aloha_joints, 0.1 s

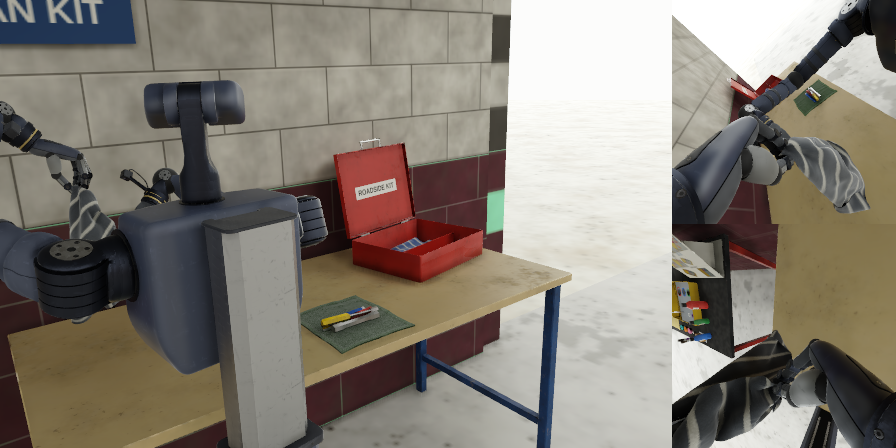R joints 73 23 -52 75 109 -91 86, 527 8 336, -64 75 -16, 44 18 -88, 0, tips 16 40 125, 22 49 125, 8 48 126, -13 47 121, -28 49 109. L joints 106 30 -71 68 130 -92 -47, 531 85 474, -2 -12 -99, 16 98 -12, 0, tips 17 -44 122, 21 -59 126, 4 -56 124, -12 -52 122, -28 -54 109. Torso joints 731. Base. Camera -832 429 697, 74 -62 -25, -65 -76 -4
[1.848, 0.520, -1.237, 1.193, 2.261, -1.604, -0.819, 0.00, 0.017, -0.044, 0.122, 0.021, -0.059, 0.126, 0.004, -0.056, 0.124, -0.012, -0.052, 0.122, -0.028, -0.054, 0.109, 1.270, 0.404, -0.899, 1.315, 1.898, -1.593, 1.502, 0.00, 0.016, 0.040, 0.125, 0.022, 0.049, 0.125, 0.008, 0.048, 0.126, -0.013, 0.047, 0.121, -0.028, 0.049, 0.109, 0.731, 0.000, 0.000, 0.000]

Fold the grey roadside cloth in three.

[1.856, 0.550, -1.253, 1.237, 2.244, -1.540, -0.745, 0.00, 0.019, -0.067, 0.111, 0.020, -0.041, 0.118, 0.005, -0.049, 0.121, -0.012, -0.052, 0.122, -0.028, -0.054, 0.109, 1.294, 0.429, -0.902, 1.347, 1.860, -1.598, 1.473, 0.00, 0.019, 0.073, 0.108, 0.019, 0.031, 0.117, 0.005, 0.039, 0.121, -0.013, 0.047, 0.121, -0.028, 0.049, 0.109, 0.731, 0.000, 0.000, 0.000]
